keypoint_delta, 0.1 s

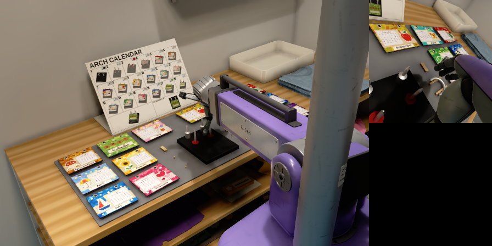R 57 696 1162, -6 100 6, 43 -3 90, 93, tips 15 -22 117, 21 113 113, 4 114 118, -13 114 115, -28 110 92. Base. Camera 785, -3 51 86, 100 6 0

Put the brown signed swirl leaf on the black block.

R559508520507500492457498509t500504503i500499501m500499500r500497501l500497502 B500500500
